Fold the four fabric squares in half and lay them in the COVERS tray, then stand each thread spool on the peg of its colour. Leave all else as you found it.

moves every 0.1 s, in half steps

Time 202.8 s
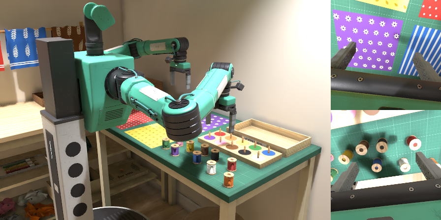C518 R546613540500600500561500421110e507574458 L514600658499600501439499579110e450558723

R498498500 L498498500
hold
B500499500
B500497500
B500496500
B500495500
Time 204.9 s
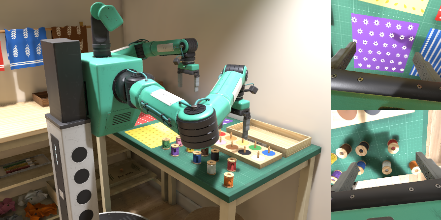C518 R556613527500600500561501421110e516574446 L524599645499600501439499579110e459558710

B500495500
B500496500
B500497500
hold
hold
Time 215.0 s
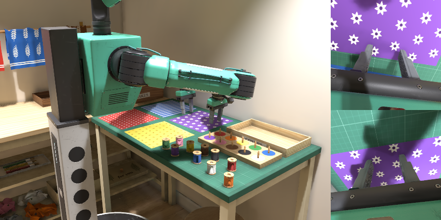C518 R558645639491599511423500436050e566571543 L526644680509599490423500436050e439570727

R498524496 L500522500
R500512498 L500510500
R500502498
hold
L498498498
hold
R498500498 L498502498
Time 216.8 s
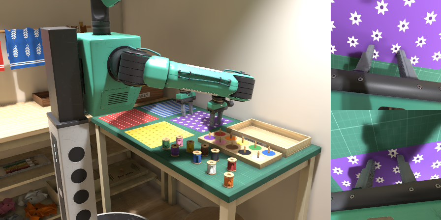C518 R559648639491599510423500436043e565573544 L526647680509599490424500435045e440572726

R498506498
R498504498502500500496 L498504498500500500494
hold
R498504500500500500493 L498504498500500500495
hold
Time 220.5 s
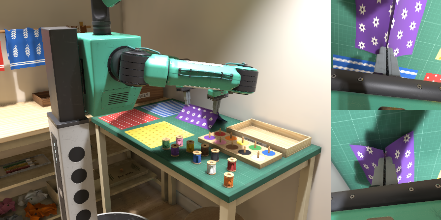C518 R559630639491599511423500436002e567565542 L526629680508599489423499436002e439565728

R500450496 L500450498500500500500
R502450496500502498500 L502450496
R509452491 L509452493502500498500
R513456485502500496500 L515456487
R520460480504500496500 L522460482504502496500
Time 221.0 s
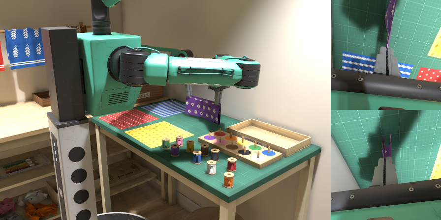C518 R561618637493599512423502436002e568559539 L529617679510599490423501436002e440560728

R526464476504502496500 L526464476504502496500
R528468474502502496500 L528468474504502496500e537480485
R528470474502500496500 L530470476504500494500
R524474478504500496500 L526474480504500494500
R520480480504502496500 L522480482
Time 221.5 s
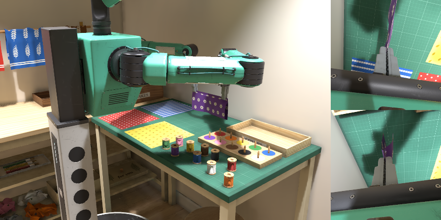C518 R568610631496599515423507437002e569555531 L536609673514599494423507437002e448555725

R515486485502502496500 L517484485502502496500
R511488489 L511490489
R504492494500500498500 L504494494
hold
hold
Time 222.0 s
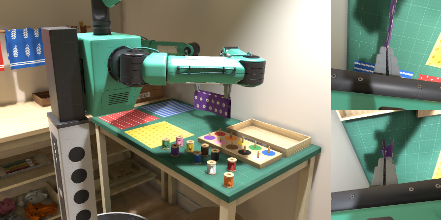C518 R571609629498599516422509438002e569554528 L539608671515599494422508438002e451554723

hold
hold
hold
L496500500
hold
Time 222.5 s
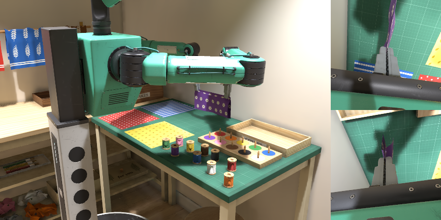C518 R571609629498599516422509438002e569554528 L539608671515599494422508438002e451555723

hold
L498498500
hold
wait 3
R504498494 L504496494
R513496489502500498500 L513496491502500498500
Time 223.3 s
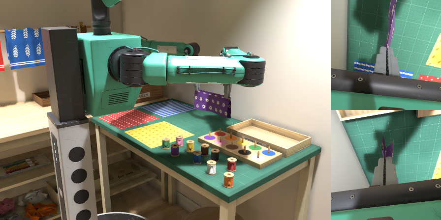C518 R571609629498599516422509438002e569554528 L539608671515599494422508438002e452555723

R522496482502500496500 L521494484502500496500
R528494476502500496500 L528494478504500496500
R536492473504500496500 L536492473504500494500
R545492467504500494500e498492470 L545492469504500494500
R551494460504502494500 L553492462505502492500
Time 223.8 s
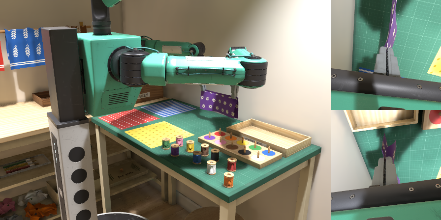C518 R580608622502598519423513438002e569553521 L548606665518598497423513438002e460554718

R558492457505502492500 L558492458505502492500
R560494453505500492500 L560494457507500493500
R560496453504500494500 L562494455507500493500
R560496453506500495500 L562496453505500492500
R558496453507502493500 L560496455505500492500
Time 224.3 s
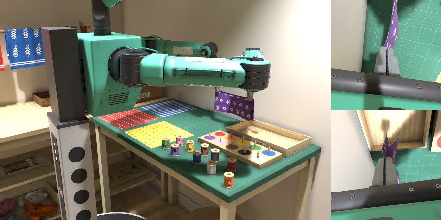C518 R596607610507597524423520439002e567554509 L565605653524597502423520439002e475553705

R558496453505502492500 L558496455505502492500
R556496452502500494500 L558496455505502492500
R556496452502500494500 L556496454505500492500
R556498452504500494500 L556496452505500492500
R556498450504500494500 L556498450505500492500
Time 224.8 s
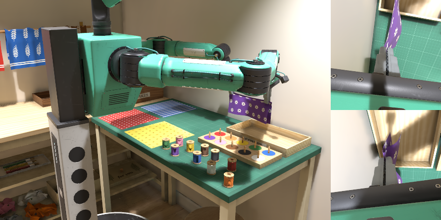C518 R612606597512595527424527441002e565554500 L581605641529596506424527441002e487552690

R556498450504500494500 L556500450505500492500
R554500450504500494500e495498484 L554500450505500492500
R552502450502500494500 L552500450
R552502448502500494500 L552504450502500494500
R552506452502500494500 L552508450502500494500
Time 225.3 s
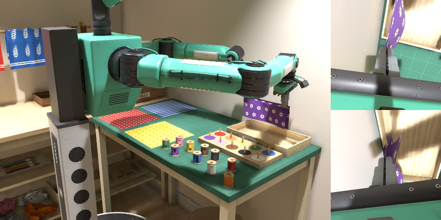C518 R627607584516594531426532441002e563555493 L596606627533594508425532442002e497552670

R547514460502502496500 L547514460502500494500
R536522471 L538520471502500496500
R521528484500500498500 L523528486
R508530495 L508532495
R502526500 L500528500
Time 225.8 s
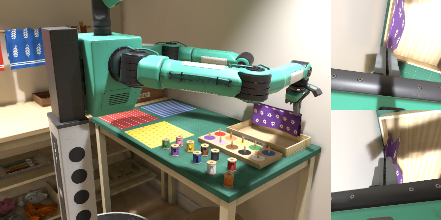C518 R637614577518593532426534442002e562558493 L606613620535593510426534442002e502556655

R500518502 L498520502
R498508500 L498508502
hold
hold
hold
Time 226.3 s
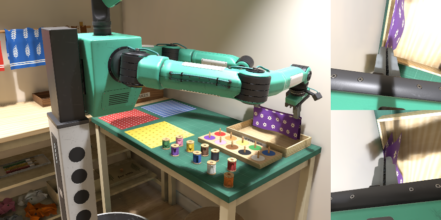C518 R637617577518593532426534442002e562559493 L606616620535593510426534442002e502558655

hold
hold
R496496502
R496496504 L494496504
hold
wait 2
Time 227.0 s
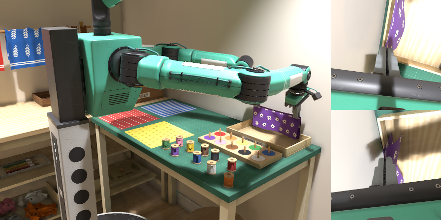C518 R637617577518593532426534442002e562559493 L606615620535593510426534442002e502558655

hold
L496498500
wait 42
R500500502 L500500504
R504504504502500500500 L504506506
R507510507 L505512506500500498500
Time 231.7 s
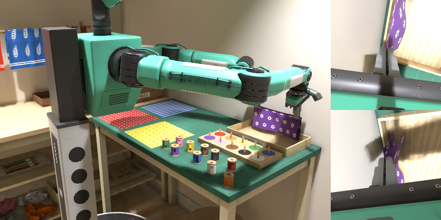C518 R638618577518593532426535442002e563559494 L607617621535593510426534442002e502558654

R507514509 L507516507
R504516506 L504518504
R498518500 L496520500
R491516493 L487516493
R483512491 L481512490
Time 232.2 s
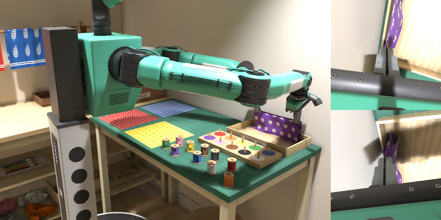C518 R638623577518593532426535442002e563561495 L607622621536593510426535442002e502561653

R481510488 L479512488
R481512488 L479514488
R483514487 L481514488
R483514487 L481514490
R481514488 L481514488
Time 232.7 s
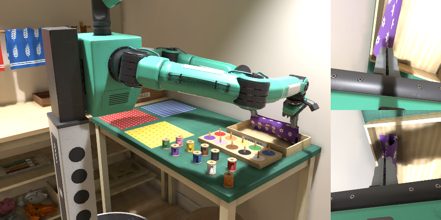C518 R634627574518593532426535442002e561563490 L602626617536593510426535442002e501563656

R481514488 L481512488
R483514489 L481512488
R483514489 L481514488
R483514491 L481516490
R483514489 L481514490
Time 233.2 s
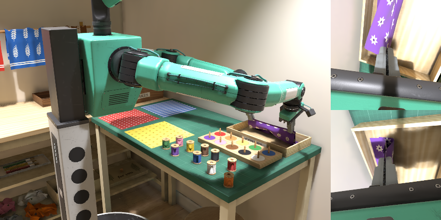C518 R630632571518593532426535442002e559564486 L598631614536593510426535442002e500565658

R483514489 L483514491
R483514489 L481514488
R483512489 L481514488
R483512489 L481514488
R483514489 L483514489
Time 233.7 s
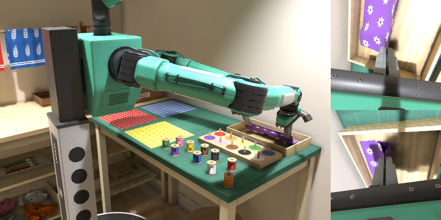C518 R626636568518593532426535442002e557565482 L594635611536593510426535442002e499567659

R483516489 L483516491
R483516491e496496494 L483516491
R483514489e496498494 L481516488
R485514489 L481514488500500502500
R483516489 L483514491
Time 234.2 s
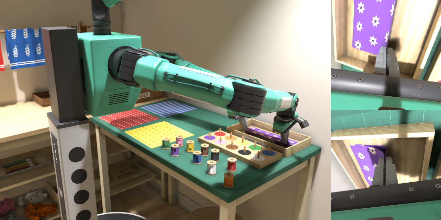C518 R622641565518593532426535442002e555565479 L590640608535593510426534442002e499569660

R487512493 L487512493
R490508495 L488508495
R494502498
R496498498
hold
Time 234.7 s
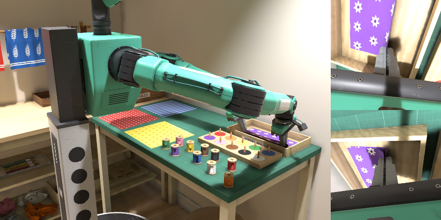C518 R620643564518593532426535442002e554565478 L589641607535593510426534442002e499570660

L498498500
hold
hold
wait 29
R498498502500500500540 L496498502500500498540
R498498502500500500540 L496498502500500498540
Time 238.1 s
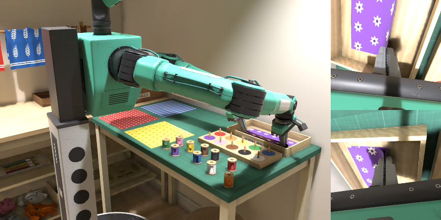C518 R620643564518593532426535442010e554565478 L589642607536593510426535442013e499571660

R496498500500500500540 L498498502500500500538
R496496500
hold
R496494500 L494496498
R492492497498500500500 L490492495498502500500
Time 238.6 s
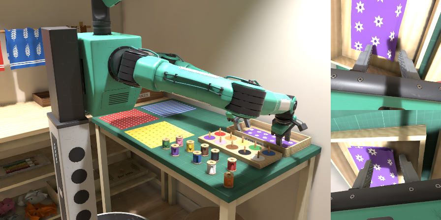C518 R620642564518593533426534442050e554565478 L589642607536593510426535442051e499571660

R489488493 L487486493
R485482493 L485480493
R485472491 L485472493
R485464491 L487464491
R487458493 L487460493
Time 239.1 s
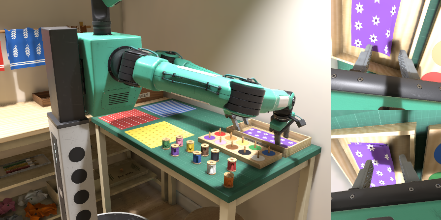C518 R617637561518593532426534442050e552563474 L586636605536593509426534442051e499567662

R486458497 L486460497
R484460501498500502500 L484460501498500504500
R480462504496500506500 L482462505496500506500
R481464509493500507500 L481466509495500508500
R483470511493500507500 L481472513495500508500
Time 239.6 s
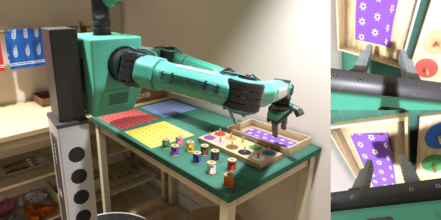C518 R613627562515594529425530441050e551560472 L582626605532594507425530442051e498562666

R485478511496500506500 L485478509496500506500
R489482507498500504500 L489484509496500504500
R492488503498500502500 L492490503
hold
hold
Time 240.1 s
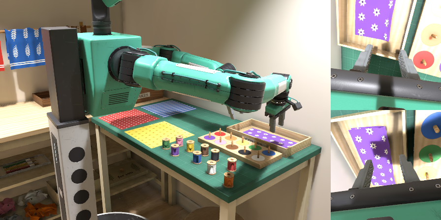C518 R611624563512596527424526441050e552559474 L580623606530595504424526441051e497561669

R498498502
R498498502
hold
R498498502
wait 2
R494498502 L496496504
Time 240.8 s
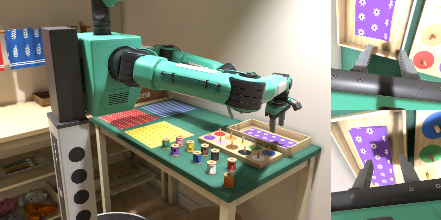C518 R611624563512596527424526441050e553559474 L580623606530595504424526441051e497561669

R485494507500500502500 L485494509500498502500
R473490516498500502500 L473490516498498504500
R456486527498500502500 L456486525498500504500
R441484533496500504500 L441484533498500504500
R427480538496500506500 L425482540496500506500
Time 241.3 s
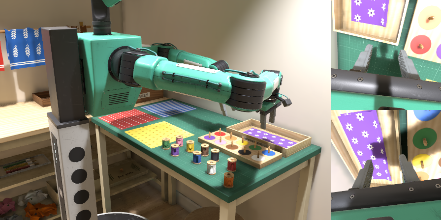C518 R601622569509597524423522440050e553559475 L570620612527596503423523440051e494560678

R414478545496500506500e513490519 L414482545495500508500
R408482547496500506500 L408484547495500510500
R404486544495500508500 L404486544495500510500
R402490540495500508500 L402490542495500508500
R402492540496500506500 L402494542495500508500
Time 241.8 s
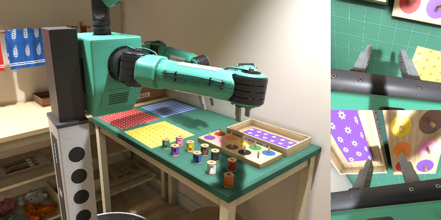C518 R576618581504598520422515440050e556558479 L546617624521598498422516439051e481559698

R405496538496500506500 L402498540495500508500
R401500538495500508500 L400500540495500508500
R401504536496500506500 L401504538495500508500
R399506534496502506500e522502552 L401506536495502508500
R401506532496502506500e522504556 L401508534495504508500
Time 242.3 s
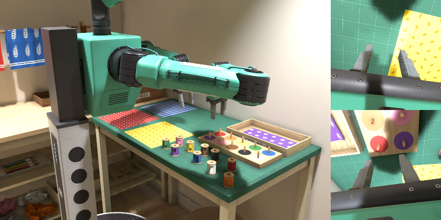C518 R550619590498599516421509440050e561559489 L520618634515599494421509439051e464560714

R399508532496502506500 L401510534495502508500
R399512528496502506500 L401512530495502508500
R398514524496502506500 L400514524495502508500
R398516518498502504500 L398516518498502506500
R397522510498502504500 L399520514498502504500
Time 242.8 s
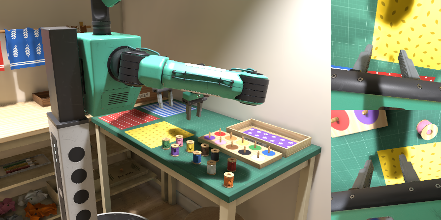C518 R524623597494599513419503441050e565564505 L494622640511599491420503441051e445563725

R402532502498500504500 L403532504498502504500e440516521
R410542497 L410542497498500504500
R426546492500500502500 L427544490498500504500
R443544489e496534526 L443542487
R459536489500500502500 L457534488500500502500
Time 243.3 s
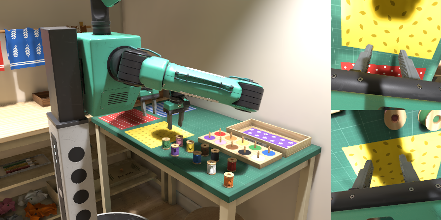C518 R504634595492599511419501441050e566574517 L475633639508599489419500441051e432570729

R473526492 L471526492
R484512495 L484512495
R494502498
hold
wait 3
R500500496 L500500498
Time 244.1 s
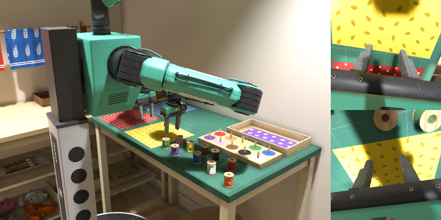C518 R501636595492599511419500441050e565577518 L472635638508599489419500441051e431573729

hold
L500500498
L500500498
hold
R498500500 L498500498
R496508500 L498508498
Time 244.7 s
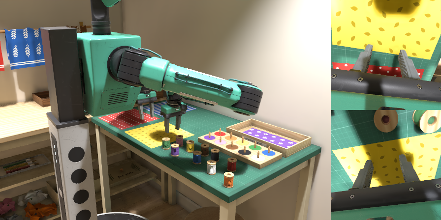C518 R502637594492599511419500441050e565577518 L472636638508599489419500441051e431573729

R496518498 L498522498
R494532498 L498536498
R494540498 L498544496
R494536498 L500538498500502498500e498516496
R496526498 L500528498
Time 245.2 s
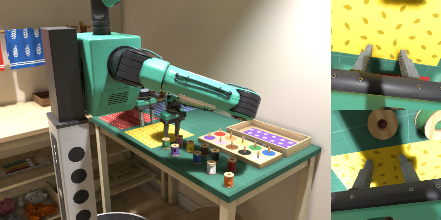C518 R500645594492599511419500441050e563582517 L472645638508599489419500442051e430578728

R498512500500500500500 L498514498
hold
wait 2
R498500498
R498502498 L500502500
R498504498 L500504500
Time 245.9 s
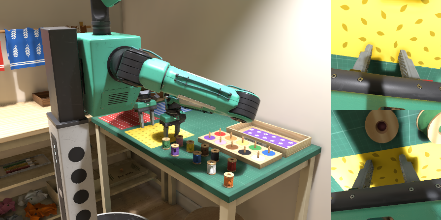C518 R500647594491599511419500441050e563584517 L472647638508599489419500442051e430579727

R498506500 L498506498
R498506500 L498506498
L498506498
L498506498500500502497
L498506498498500502509
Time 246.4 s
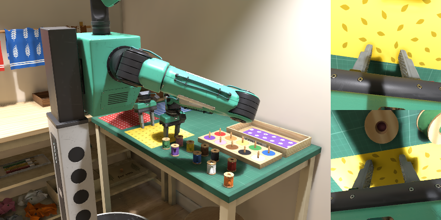C518 R500647594491599511419499441050e563584518 L473647638509599490419501442049e430579727

hold
R498504500
R498504500500500500493 L498504498500500502494
hold
L496504498
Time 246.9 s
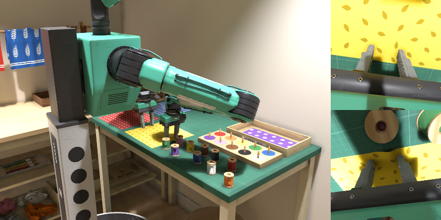C518 R500647594491599510419499441044e563584518 L473647638509599490419501442044e430579727

hold
R500504500500500500495 L496504498498500500494
hold
hold
L496506498
